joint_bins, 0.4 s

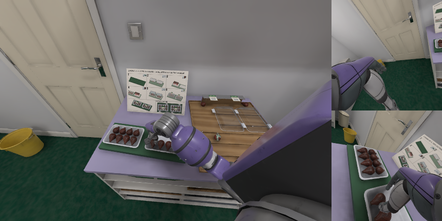R joints 26 22 -14 121 10 -84 23, 455 -184 857, -1 0 -100, 100 -1 -1, 24, tips 15 19 125, 15 74 125, 7 43 73, -10 40 65. L joints 24 68 50 114 78 -109 7, 349 471 1180, 0 0 -100, -100 0 0, 96, tips 15 12 123, 21 -106 124, 4 -106 125, -13 -107 122. Torso joints 465. Base. Head -34 42. Camera 139 -47 1359, 61 -42 -68, -56 -83 0

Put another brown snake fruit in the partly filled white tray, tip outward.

125 160 170 143 187 115 102 65 128 128 128 128 128 128 128 128 128 128 128 128 128 128 128 128 128 128 128 255 128 128 128 128 128 128 128 128 128 128 128 128 128 128 128 128 128 128
